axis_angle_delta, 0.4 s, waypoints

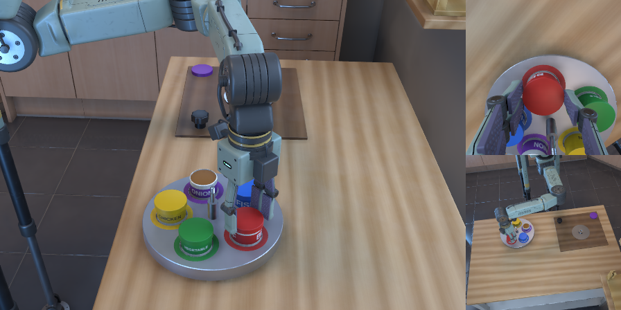R 616 -395 74, 0 0 -100, -86 -51 0, 54. Camera 478 -1016 659, 15 79 -59, 98 -17 1

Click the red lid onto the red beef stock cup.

position: 0.0 0.0 -1.7; gripper: 4.3
